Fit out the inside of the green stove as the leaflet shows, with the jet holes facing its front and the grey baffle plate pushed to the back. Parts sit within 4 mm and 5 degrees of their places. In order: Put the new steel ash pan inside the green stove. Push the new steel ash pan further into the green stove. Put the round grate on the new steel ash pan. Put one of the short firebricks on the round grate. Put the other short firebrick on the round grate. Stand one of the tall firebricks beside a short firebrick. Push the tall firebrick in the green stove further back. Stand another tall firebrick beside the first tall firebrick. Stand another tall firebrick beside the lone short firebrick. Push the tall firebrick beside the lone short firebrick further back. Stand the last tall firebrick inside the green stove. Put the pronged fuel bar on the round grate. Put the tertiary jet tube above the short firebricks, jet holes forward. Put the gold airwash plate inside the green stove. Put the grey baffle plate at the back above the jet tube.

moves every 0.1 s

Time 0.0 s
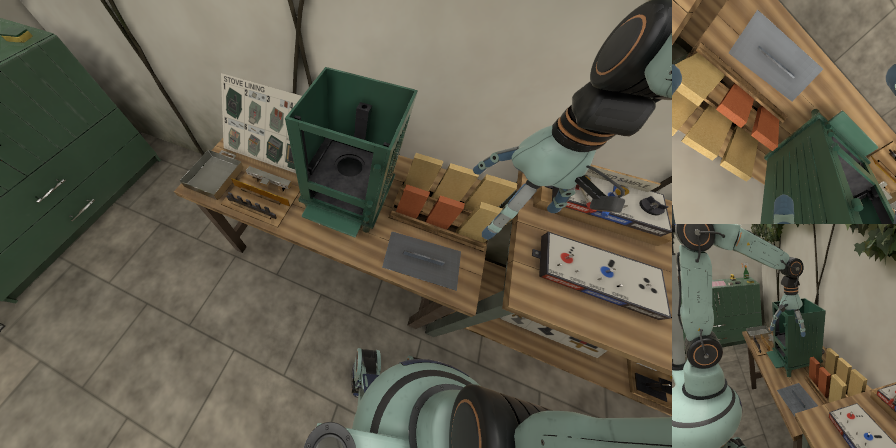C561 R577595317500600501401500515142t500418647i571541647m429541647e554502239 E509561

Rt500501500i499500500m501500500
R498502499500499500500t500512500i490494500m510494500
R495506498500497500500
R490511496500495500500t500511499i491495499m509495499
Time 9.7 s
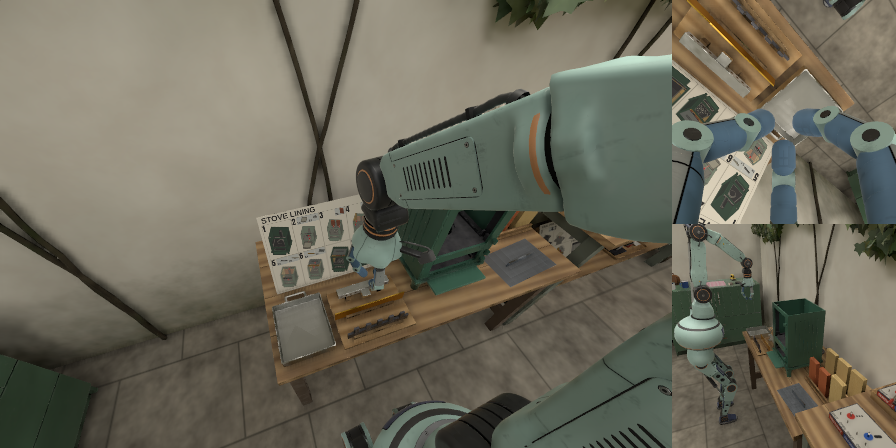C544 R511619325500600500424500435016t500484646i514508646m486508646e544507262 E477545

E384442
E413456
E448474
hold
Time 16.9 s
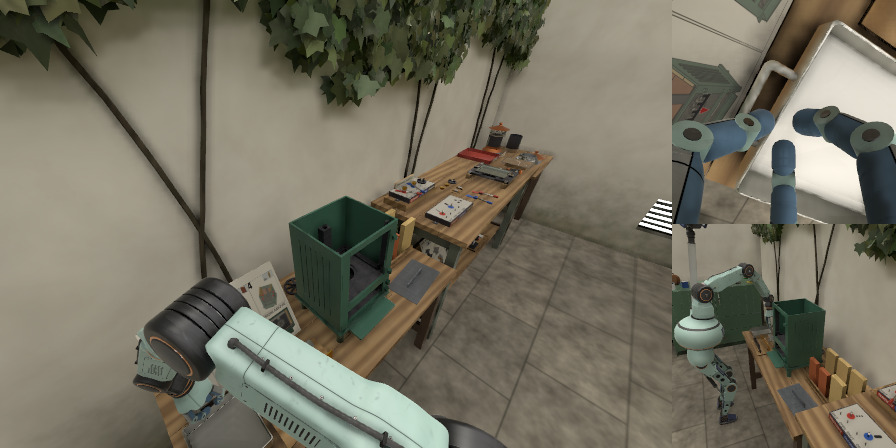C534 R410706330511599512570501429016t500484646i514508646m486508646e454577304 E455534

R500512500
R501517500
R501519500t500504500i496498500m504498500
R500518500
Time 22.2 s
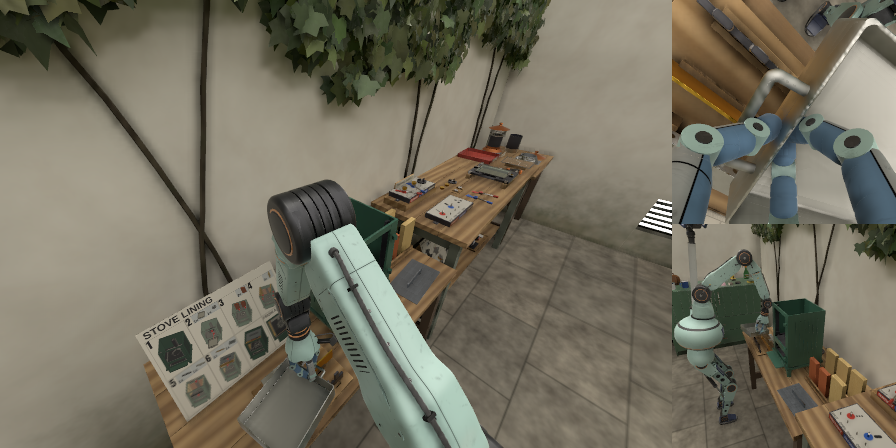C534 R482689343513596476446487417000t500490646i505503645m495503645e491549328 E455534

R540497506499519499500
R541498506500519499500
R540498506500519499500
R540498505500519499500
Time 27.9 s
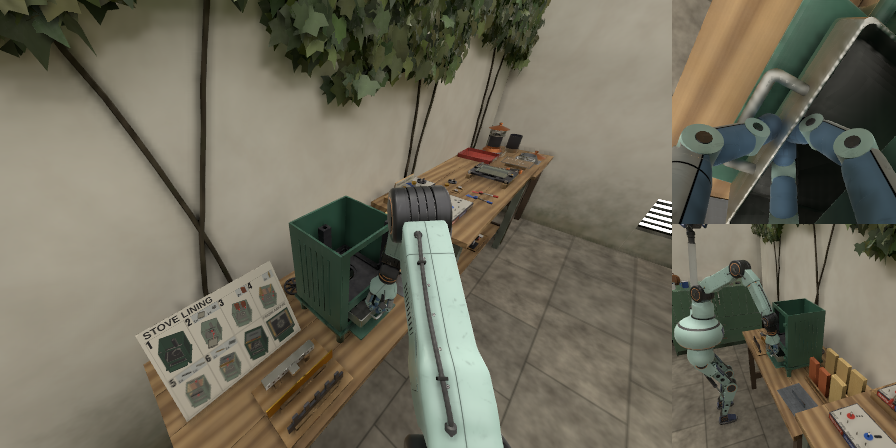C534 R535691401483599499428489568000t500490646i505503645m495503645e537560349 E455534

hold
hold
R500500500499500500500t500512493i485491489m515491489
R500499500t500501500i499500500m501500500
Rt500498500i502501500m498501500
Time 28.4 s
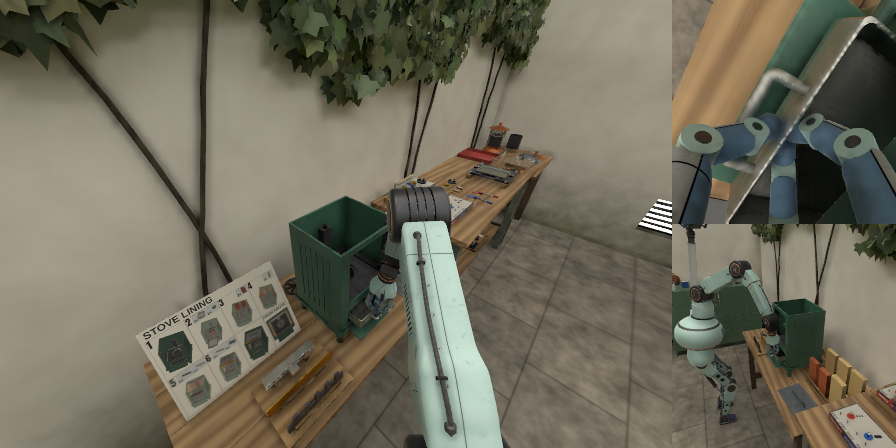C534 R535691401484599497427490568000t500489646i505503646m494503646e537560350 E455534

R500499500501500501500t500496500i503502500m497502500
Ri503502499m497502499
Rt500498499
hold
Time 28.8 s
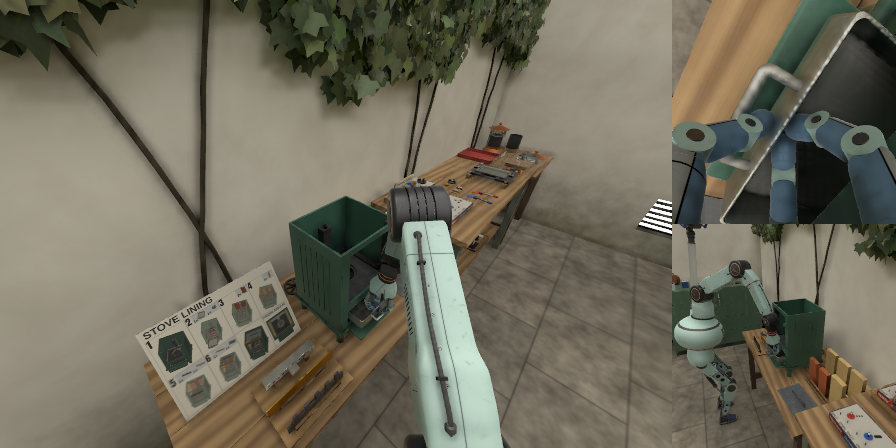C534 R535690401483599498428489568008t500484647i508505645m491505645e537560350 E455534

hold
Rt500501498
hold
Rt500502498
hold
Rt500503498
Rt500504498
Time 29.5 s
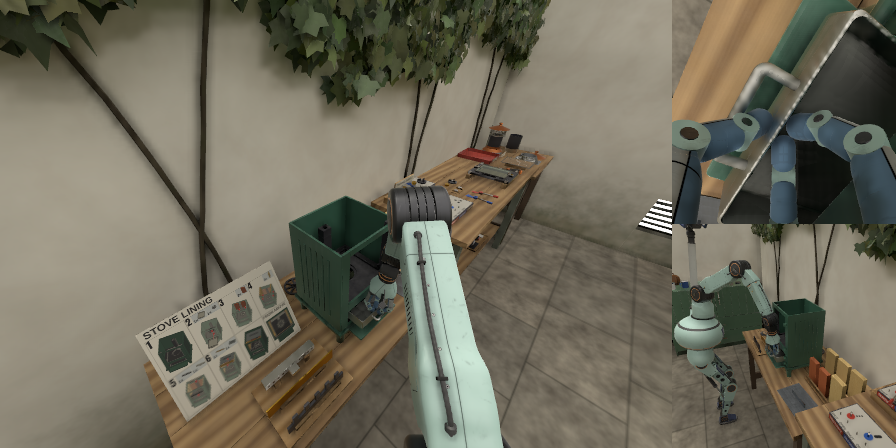C534 R535690401483599498428489568010t500483646i509506645m490505645e537560350 E455534

R500500500
R500497500
R500491500t500505499
R501484499501500501500
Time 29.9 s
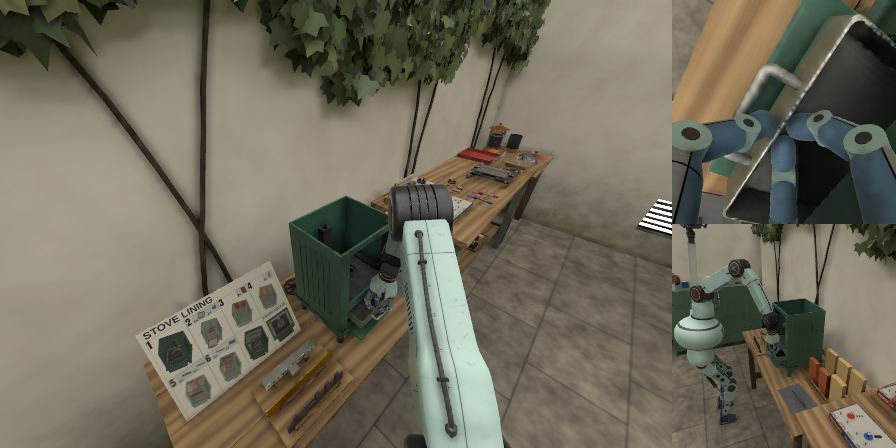C534 R535688401483599498428489568008t500485645i509506645m490505645e537559349 E455534

R503480497501500503500
R506484493502499506500
R508492491504499509500t500500501i503501501m498502501
R510498489505499513500t500498502i503502501m497502501
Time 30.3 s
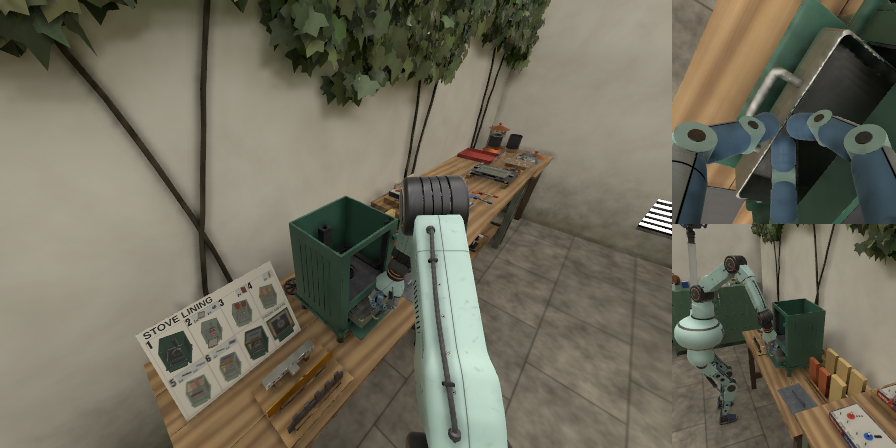C534 R537682398473596502429478566008t500487645i510506646m490506646e540553346 E455534

R512499487506498515500i503502501
R513500486506498516500t500498501i502501501
R513500487507499517500
R513500487507498517500t500499500
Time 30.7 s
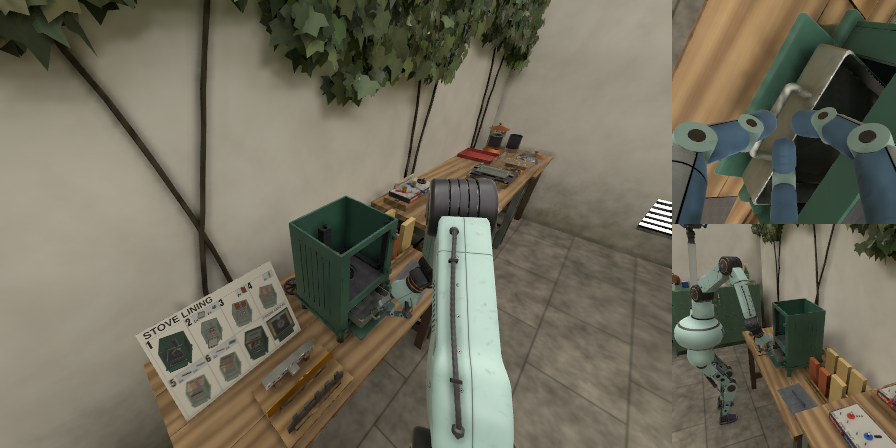C534 R542682392450586511435455562013t500485647i513507647m487507646e552554344 E455534

R513500486507498517500i501500500
R510503489508498516500t500505500i496497500m504498500
R505509494510499514500
R502513498512500513500t500505500i495498500m504498500
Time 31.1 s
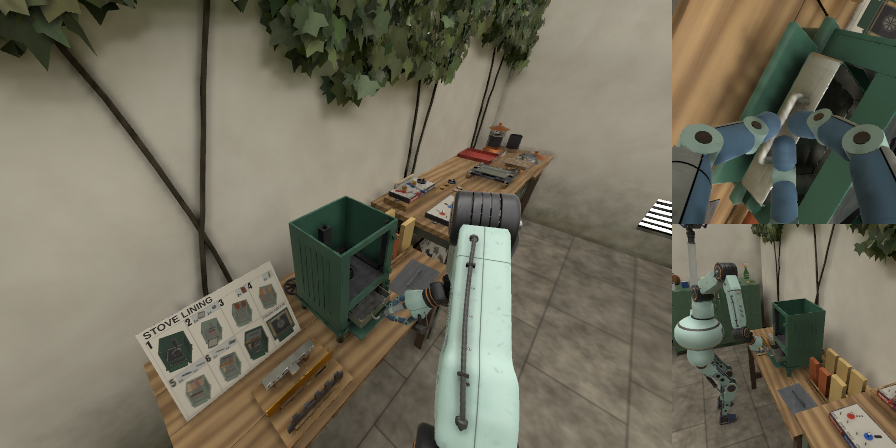C534 R545684389432571520447434553006t500489647i510505647m490506647e564560345 E455534

R501515500512500513500t500505500i495497500m504497500
R500515500512500512500t500505500i495497500m504497500
R500514500511500510500t500505500i495497500m504497500
R500511500508500508500t500503498i496497497m504498498
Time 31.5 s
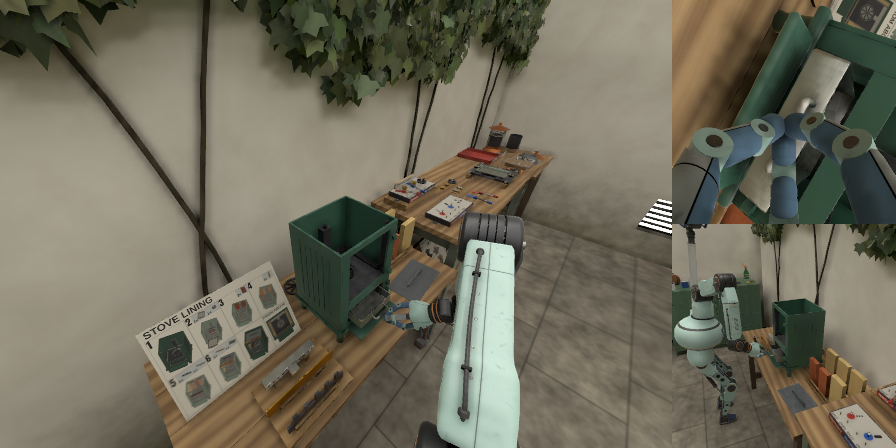C534 R545689389422554530459418540000t500493648i507504648m493504648e572573348 E455534

R499507500505500506500t500506497i493496496m506497497
R499504500503500503500i493496496m506496496
hold
hold
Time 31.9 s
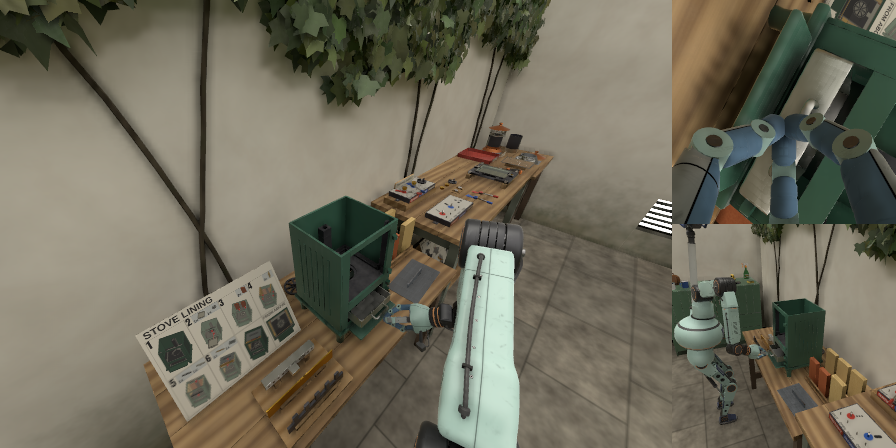C534 R545691389419550532462415537000t500493647i506504648m493504647e575578348 E455534

R496500504501500501500m506497497
R491501509502500502500
R485502514502500502500
R482501519503501503500
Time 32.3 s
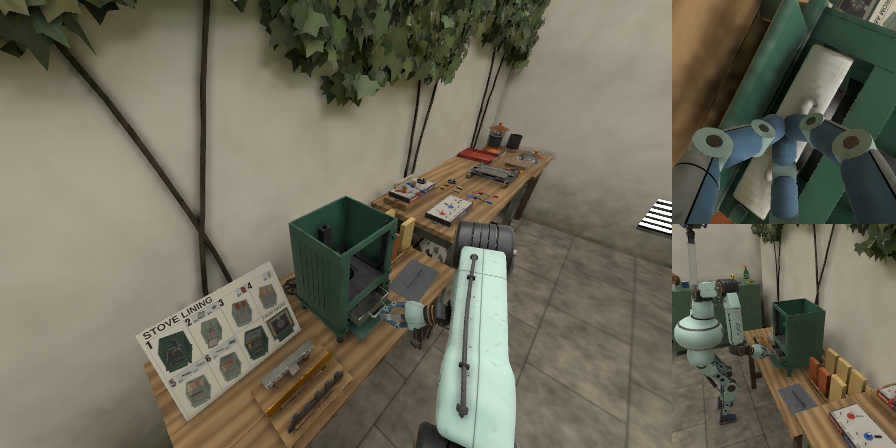C534 R541691393418547533464414535000t500493647i506504648m494504647e572580350 E455534

R480501521503501503500t500505498
R481501520503500503500
R482501518503500503500
R485501515503500502500m505497497
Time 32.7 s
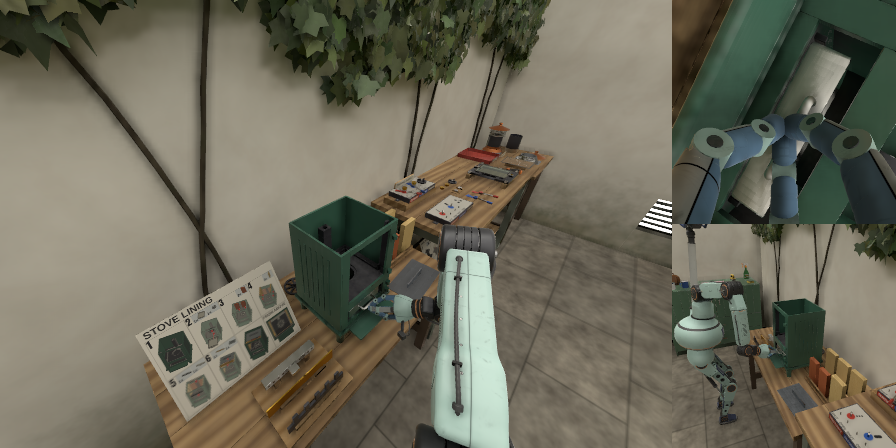C534 R532691402416542535469410531000t500493647i506504648m494504647e567584353 E455534

R489501512i494497496
R492500509501501501500
R492500507
R493500506i494497497m505498498
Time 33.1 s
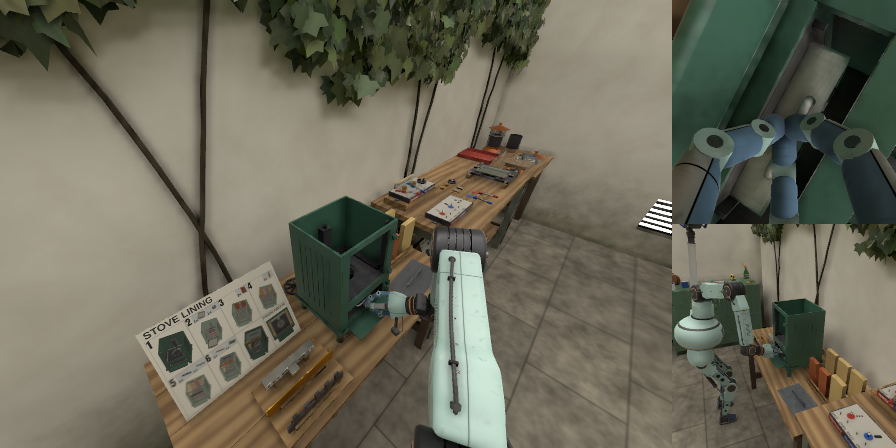C534 R528691406416540536470410530000t500493647i506504647m494504647e563586355 E455534

R496500504t500504497
hold
hold
hold
R499500501
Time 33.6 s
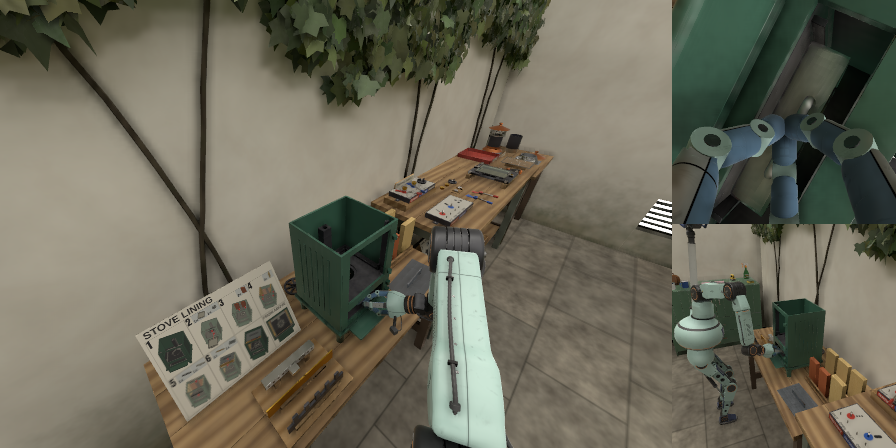C534 R528691407416540536470410530000t500493647i506504647m494504647e563586355 E455534

hold
hold
hold
R505499495
R510496490t500504498m504498497
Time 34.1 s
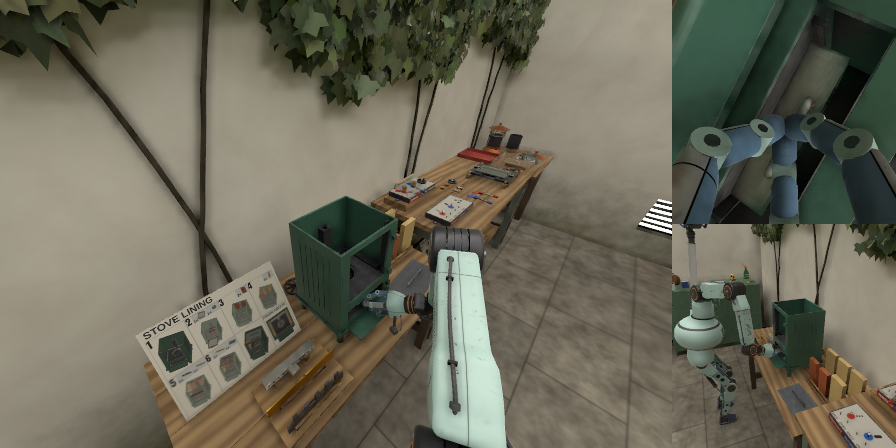C534 R528691406416540536470410530000t500493647i506504647m494504647e563586355 E455534

R515493485499500499500t500499499i499500498m500500498
R517488481498499497500t500490499i507504499m492505499
R512476482496498492500t500485500i513508500m487508500
R505463484494497487500
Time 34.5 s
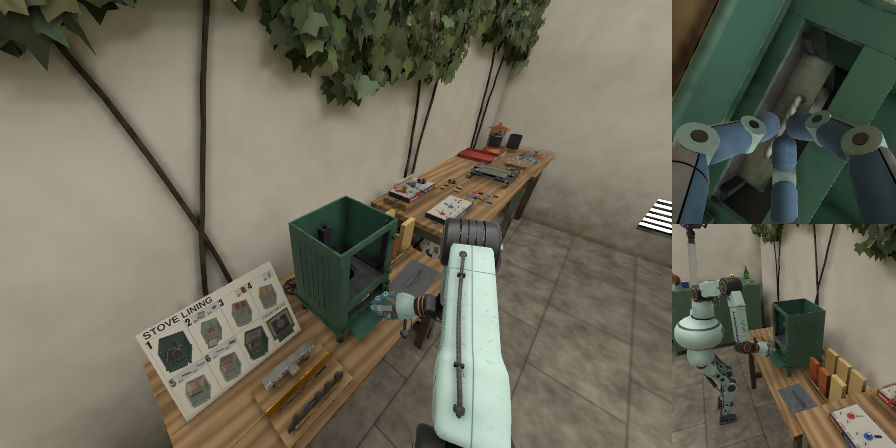C534 R534685399418546534464412533012t500485646i511507646m488507646e566576351 E455534

R498452486493497485500
R495446487492497485500i504502500m497502500
R493444488492497485500m499500500
R491444489493497485500i500499499m500499500
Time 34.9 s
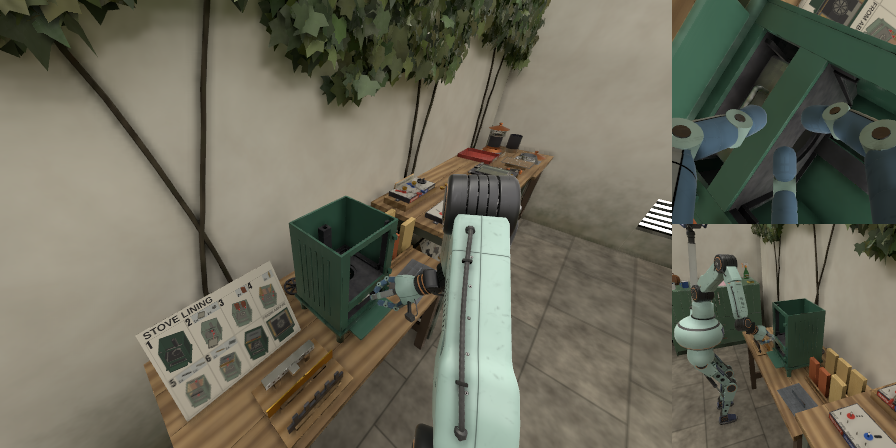C534 R533664393430566526445426539029t500477647i519512647m481512646e556547339 E455534

R489444489494498485500t500501500i500499500
R489444489494498486500
R488444489494498486500
R487446490495498486500
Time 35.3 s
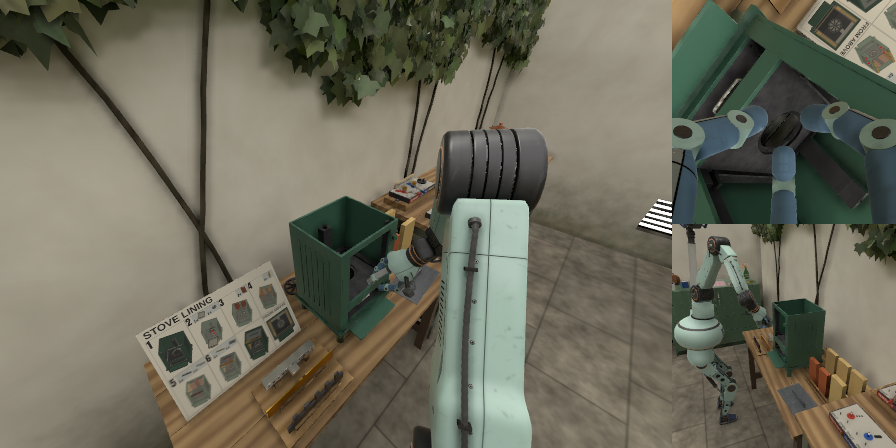C534 R529640387445582518430443543028t500478647i519511647m481511646e542527320 E455534

R485445490495498485500
R483446491495498485500
R478447494495498484500
R473450498495498484500
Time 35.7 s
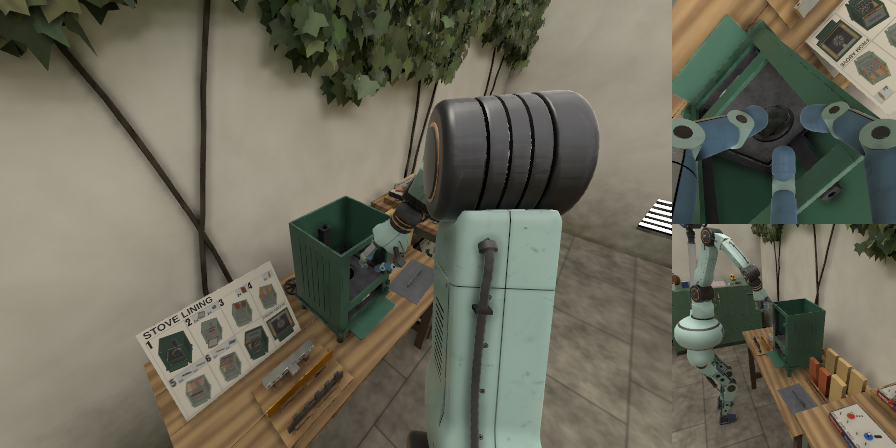C533 R524620384462592512419461544028t500478647i519511647m481511646e532517302 E455534

R467454503494498483500
R464459506494498483500
R464464508495499485500
R468472507496499488500
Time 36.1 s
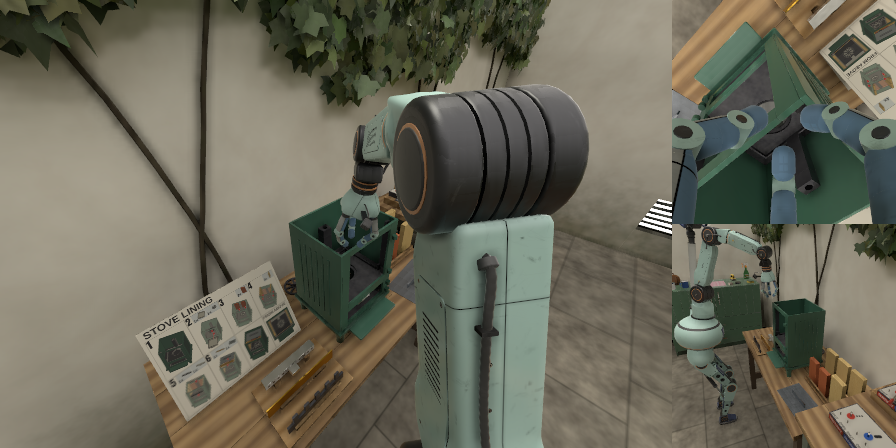C534 R508599385489599503411489544028t500478647i519511647m481511646e525517299 E455534

R476480505497499491500
R485488503498499494500
R493494502499500497500
R498498500500500499500
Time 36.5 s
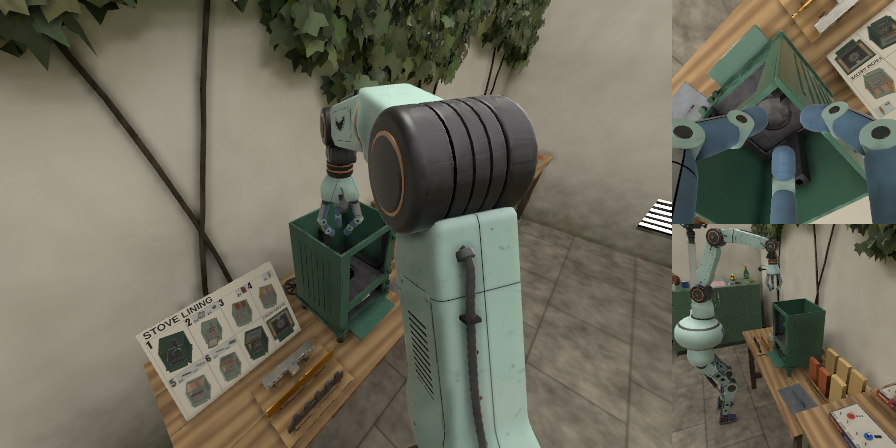C534 R501592386500600500410500543028t500478647i519511647m481511646e522519303 E455534

R500500500
hold
hold
B502497500
